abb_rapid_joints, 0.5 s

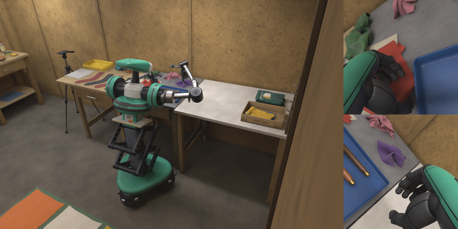R joints 116 80 -71 123 91 -76 27, 488 -244 223, 7 4 -100, 94 34 8, 31, tips 15 24 124, 21 70 125, 4 70 125, -13 70 122, -28 73 109. L joints 74 35 -57 100 31 -92 65, 625 144 20, 2 1 -100, -96 -29 -2, 44, tips 15 -17 124, 21 -76 125, 4 -76 125, -13 -77 122, -27 -78 109. Torso joints 141. Base. Camera -1417 -1139 1164, 74 41 -53, 45 -89 -5
T_ROB_R: MoveAbsJ [116.2,79.6,-70.9,123.2,91.0,-76.1,26.7], vmax, fine, tool0;
T_ROB_R: g_MoveTo 31.1;
T_ROB_R: Set_thumb [15.1,23.7,124.0];
T_ROB_R: Set_index [20.9,69.7,125.5];
T_ROB_R: Set_middle [4.1,69.9,125.3];
T_ROB_R: Set_ring [-12.8,70.2,121.8];
T_ROB_R: Set_little [-27.9,72.6,109.5];
T_ROB_L: MoveAbsJ [74.4,35.1,-57.2,100.2,31.0,-92.3,65.2], vmax, fine, tool0;
T_ROB_L: g_MoveTo 43.9;
T_ROB_L: Set_thumb [14.9,-17.3,124.0];
T_ROB_L: Set_index [21.4,-76.2,125.3];
T_ROB_L: Set_middle [4.1,-76.3,125.0];
T_ROB_L: Set_ring [-12.8,-76.8,122.0];
T_ROB_L: Set_little [-27.4,-78.5,109.0];
Set_torso [141.2];
Set_base [0.0,0.0,0.0];

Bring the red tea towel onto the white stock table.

T_ROB_R: Set_thumb [15.0,23.0,124.3];
T_ROB_R: Set_index [20.8,69.1,125.4];
T_ROB_R: Set_middle [4.1,69.4,125.3];
T_ROB_R: Set_ring [-12.7,69.5,121.8];
T_ROB_R: Set_little [-27.9,72.8,109.5];
T_ROB_L: MoveAbsJ [74.0,35.1,-57.3,100.1,30.7,-91.9,65.3], vmax, fine, tool0;
T_ROB_L: g_MoveTo 44.2;
T_ROB_L: Set_thumb [15.0,-17.3,123.9];
T_ROB_L: Set_index [21.2,-76.4,125.2];
T_ROB_L: Set_middle [4.1,-76.8,124.9];
T_ROB_L: Set_ring [-12.8,-76.6,121.9];
T_ROB_L: Set_little [-27.4,-78.3,109.0];
Set_base [0.0,0.1,0.0];
